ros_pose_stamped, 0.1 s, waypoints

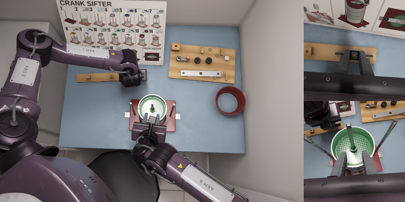R 380 107 185, 52 45 -72, 66 -75 0, 31. L 469 324 40, 26 31 -91, 77 -64 0, 19. Base. Camera 272 -22 1109, 16 18 -97, 75 -66 0
right_pose: {position: {x: 0.3800, y: 0.1065, z: 0.1847}, orientation: {x: -0.869, y: -0.326, z: -0.350, w: 0.129}}
right_gripper: {position: 0.0315}
left_pose: {position: {x: 0.4688, y: 0.3237, z: 0.0398}, orientation: {x: -0.885, y: -0.418, z: -0.187, w: 0.089}}
left_gripper: {position: 0.0192}
base: {forward: 0.0000, left: 0.0000, turn_left: 0.000}

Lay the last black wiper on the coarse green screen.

right_pose: {position: {x: 0.4239, y: 0.0493, z: 0.1977}, orientation: {x: -0.848, y: -0.429, z: -0.295, w: 0.099}}
left_pose: {position: {x: 0.4698, y: 0.3216, z: 0.0630}, orientation: {x: -0.886, y: -0.412, z: -0.190, w: 0.091}}
left_gripper: {position: 0.0000}
base: {forward: 0.0000, left: -0.0003, turn_left: 0.001}
